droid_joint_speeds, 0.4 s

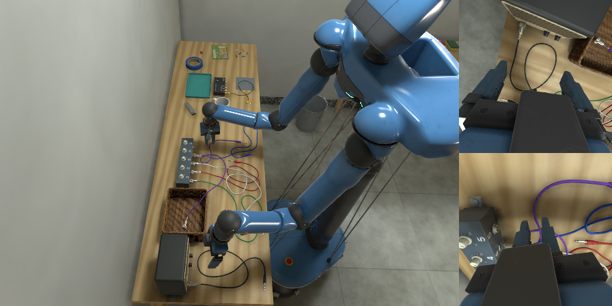R joints 12 14 86 0 -100 75, 515 -306 62, 0 0 -100, -100 -5 0, 22. L joints 16 18 106 3 -110 -12, 551 338 208, 24 1 -97, 5 -100 0, 94. Torso joints 725. Base. Camera 585 805 1373, -10 -61 -78, -99 10 5

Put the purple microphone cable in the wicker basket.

[0.00, -0.01, -0.09, 0.00, 0.10, -0.02, 0.77, 0.00, 0.00, 0.00, 0.00, 0.00, 0.00, 0.00, 0.000, 0.000, 0.000, 0.000]
